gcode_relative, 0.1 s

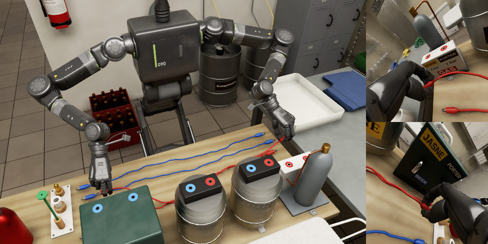R 457 -389 114, 11 -14 -98, 99 -9 13, 12, tips 15 31 124, 24 58 125, 6 58 125, -10 42 56, -22 42 51. L 482 354 137, 23 10 -97, -91 -33 -25, 12, tips 14 -32 124, 23 -59 125, 6 -58 125, -10 -42 56, -22 -42 51. Base. Camera 1150 -304 1002, -71 23 -67, 34 94 -3

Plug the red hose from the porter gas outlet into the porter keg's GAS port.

T1 G91 G1 X2.1 Y18.4 Z10.9 A2.1 B-1.1 C-0.8 S0.5
T1 M100 (ring) -0.9 2.5 -1.5
T2 G91 G1 X-1.0 Y-0.9 Z12.2 A-3.0 B-2.5 C1.6 S0.0
